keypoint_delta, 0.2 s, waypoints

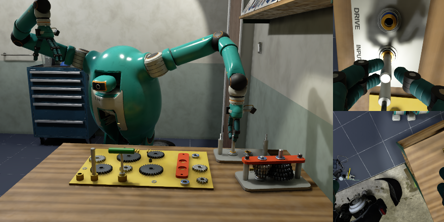R -562 106 1424, 0 100 0, 90 0 -44, 126, tips 0 -75 146, 12 74 147, -12 74 147. L 290 413 1200, 0 100 2, -2 2 -100, 14, tips 0 16 146, 12 -14 146, -12 -17 147. Base. Camera 507, 0 24 97, 100 -1 0

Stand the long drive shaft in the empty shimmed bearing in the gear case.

R500500500 L500500500500500494500500506t500503499i500496501m500498500 B500500500
